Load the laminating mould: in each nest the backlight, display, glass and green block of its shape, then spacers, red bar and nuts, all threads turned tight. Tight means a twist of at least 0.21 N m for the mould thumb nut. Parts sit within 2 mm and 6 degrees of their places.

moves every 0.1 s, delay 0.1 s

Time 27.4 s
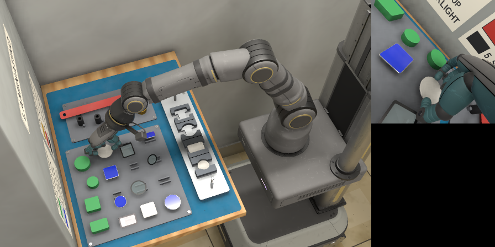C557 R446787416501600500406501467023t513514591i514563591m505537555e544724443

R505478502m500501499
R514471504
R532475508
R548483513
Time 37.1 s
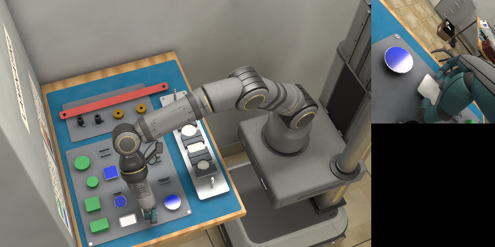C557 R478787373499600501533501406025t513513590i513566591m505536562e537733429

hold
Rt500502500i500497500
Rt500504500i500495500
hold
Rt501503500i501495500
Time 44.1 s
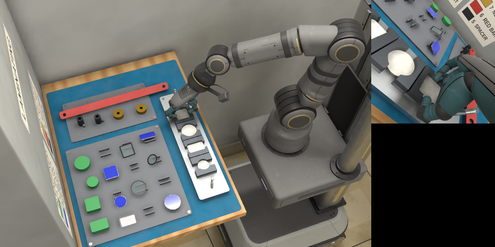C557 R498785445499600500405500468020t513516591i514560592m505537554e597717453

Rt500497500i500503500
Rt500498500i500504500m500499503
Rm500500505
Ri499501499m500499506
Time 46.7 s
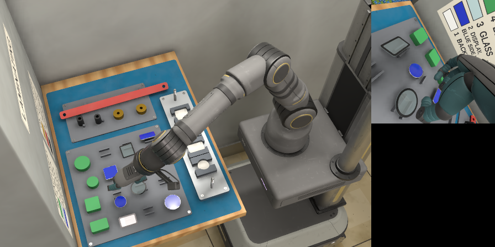C557 R462780383492596526405501467022t513515590i514563591m505536563e546724436

R488518484
R495514495
hold
hold
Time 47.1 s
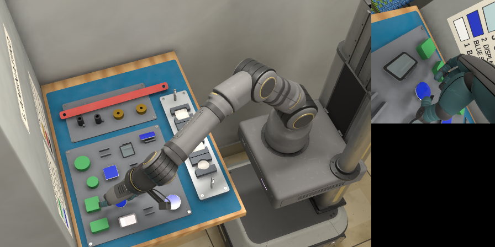C557 R459785378492596528405501468022t513515590i514563591m505536563e542728432

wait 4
R500499501
hold
hold
R500503502
R500506503500499500500
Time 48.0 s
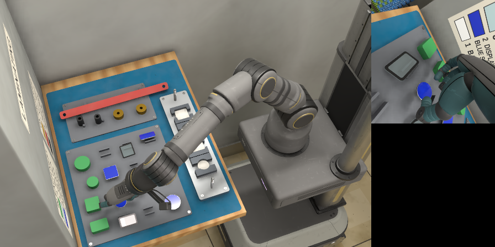C557 R459785379491596528405501467022t513515590i514563591m505536563e542728432

R499509504
R499508503
R499507503
R499505502
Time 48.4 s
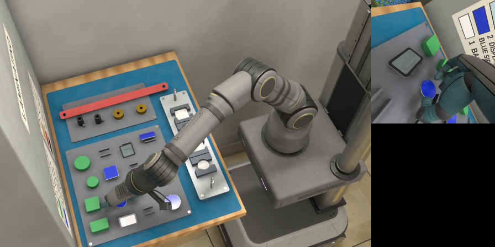C557 R459788379491596528406501467022t513515590i514563591m505536563e542728432

hold
hold
hold
Rt501505500i501495500
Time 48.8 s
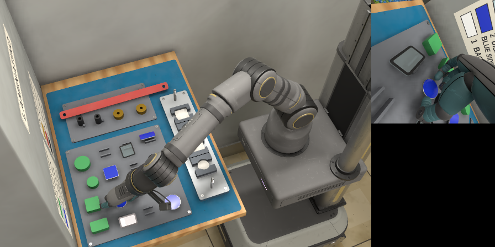C557 R459789380491596528406501467022t513515590i514563591m505536563e542728432

hold
Ri500495500
Ri500496500
Rt500498500i500499500
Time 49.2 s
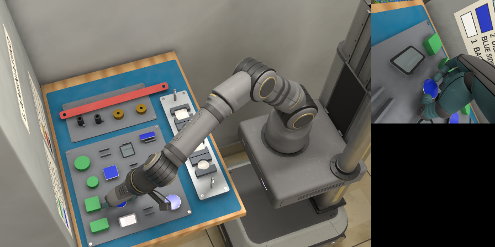C557 R459788380491596528406501467015t514519591i514559592m505536563e542728432

Rt500501499i501497499m500500498
Rm500500497
Rt500504499i501496499
Ri500496499m500500497
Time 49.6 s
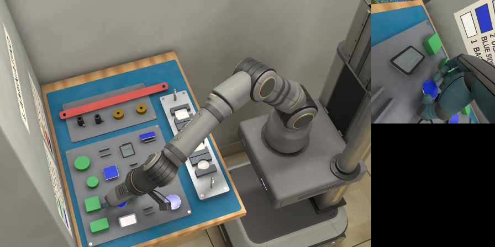C557 R459788380491596528406501467015t514519590i515558591m505536560e542728432

Rm500500497
hold
Rm500500497
R500499501
R500495501
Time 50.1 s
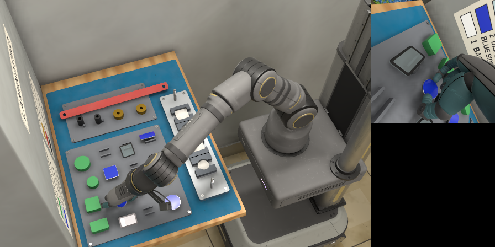C557 R459788380491596527406501467015t514520591i514558591m505536556e542728432

R501488500m500501498
R504477502
R510469505
R527472514496500499500
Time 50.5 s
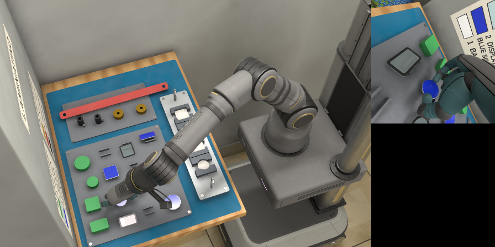C557 R460784380491596527406501467015t514520591i514558592m505537554e544726433

R544481521493500498500
R557490527491500497500
R562496530490501497500
R563499531490501496500
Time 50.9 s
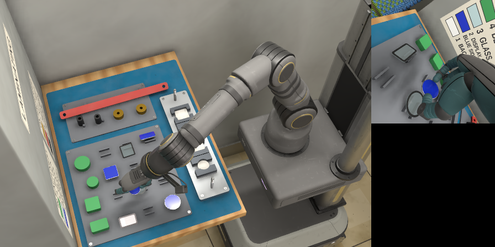C557 R473778386493598520406500466015t514520591i514558592m505537554e561717441

R563500531490501496500
R563500531491500496500
R562501530491500496500
R559502529491500496500
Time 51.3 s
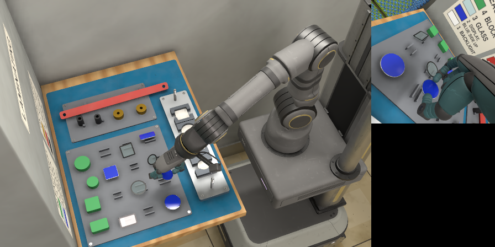C557 R494778396496599510406499467015t514520591i514558592m505537554e586715447

R553504525491500496500
R539508519
R525511512
R512510506499500498500
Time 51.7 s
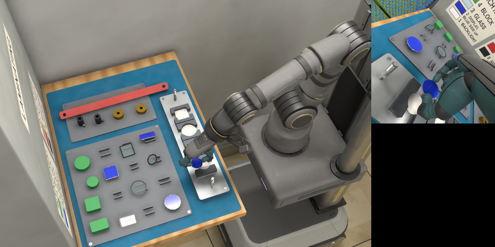C557 R511779404499600501406499467015t514520591i514558592m505537554e602719454

hold
hold
hold
hold
